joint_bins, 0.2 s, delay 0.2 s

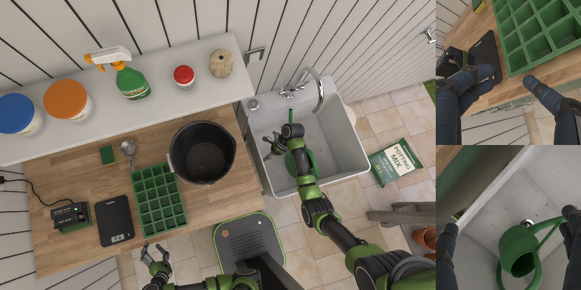R joints 6 17 73 25 -110 34, 569 -223 35, 24 2 -97, 75 -64 17, 126, tips 0 -75 146, 12 74 147, -12 74 147. L joints 79 -25 125 28 -108 -27, 274 449 134, 75 27 -60, -26 -71 -66, 37, tips 0 27 146, 12 -26 146, -12 -26 146. Torso joints 816. Camera 368 118 1307, 22 -6 -97, -29 -96 0

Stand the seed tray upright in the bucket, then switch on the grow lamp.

128 128 128 128 128 128 255 128 128 128 128 128 128 128 128 128 118 128 126 115 135 106 74 128 128 128 128 128 128 128 128 128 128
